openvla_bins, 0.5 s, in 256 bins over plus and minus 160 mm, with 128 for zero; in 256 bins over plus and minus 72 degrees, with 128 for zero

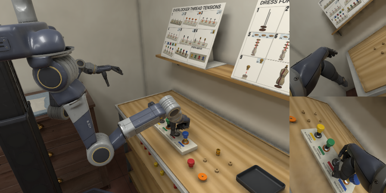R 153 173 915, 3 88 47, 56 -40 72, 17, tips 17 25 106, 17 70 108, 7 43 74, -10 40 66, -21 39 60. L -198 -115 1249, 52 67 53, -74 67 -11, 96, tips 15 12 123, 21 -106 124, 4 -106 125, -13 -107 122, -28 -104 102. Base. Camera 589, -8 -91 -41

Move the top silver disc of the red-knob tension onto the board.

129 135 131 128 128 128 42 128 130 128 128 126 128 128 128 128 128 128 128 128 128 128 128 128 128 128 128 128 255 128 128 128 128 128 128 128 128 128 128 128 128 128 128 128 128 128 128
